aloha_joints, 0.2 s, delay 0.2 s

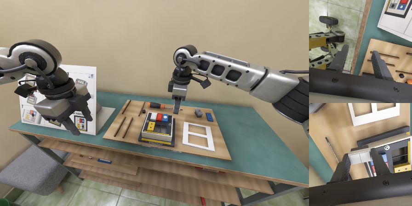R joints 91 13 -82 77 -91 98 -21, 491 -26 915, 1 0 -100, -100 10 -1, 43. L joints 117 77 -101 131 -76 97 -36, 309 286 943, 0 0 -100, 100 -1 0, 49. Torso joints 321. Base. Camera 125 14 1207, 78 13 -61, 17 -99 0
[2.038, 1.342, -1.763, 2.293, -1.319, 1.700, -0.626, 0.44, 1.591, 0.232, -1.433, 1.339, -1.590, 1.713, -0.365, 0.39, 0.321, 0.000, 0.000, 0.000]

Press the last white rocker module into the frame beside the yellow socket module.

[2.038, 1.342, -1.763, 2.293, -1.320, 1.700, -0.626, 0.44, 1.592, 0.143, -1.421, 1.528, -1.555, 1.722, -0.152, 0.30, 0.321, 0.000, 0.000, 0.000]
